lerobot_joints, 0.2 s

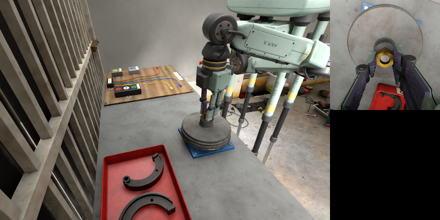R joints -75 106 71 99 70 106 152, 664 182 111, 0 0 -100, 3 100 0, 26. Torso joints 578. Base. Camera 1025 495 427, -44 -70 -55, -83 55 -3
{"j1.pos": -74.7, "j2.pos": 106.1, "j3.pos": 70.6, "j4.pos": 98.7, "j5.pos": 70.5, "j6.pos": 105.7, "j7.pos": 152.4, "grip.pos": 22, "t1.pos": 577.7, "forward.pos": 0.0, "left.pos": 0.0, "turn_left.pos": 0.0}

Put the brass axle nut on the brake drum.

{"j1.pos": -74.9, "j2.pos": 106.4, "j3.pos": 71.0, "j4.pos": 98.8, "j5.pos": 70.2, "j6.pos": 105.3, "j7.pos": 148.5, "grip.pos": 31, "t1.pos": 577.6, "forward.pos": 0.0, "left.pos": -0.1, "turn_left.pos": 0.0}
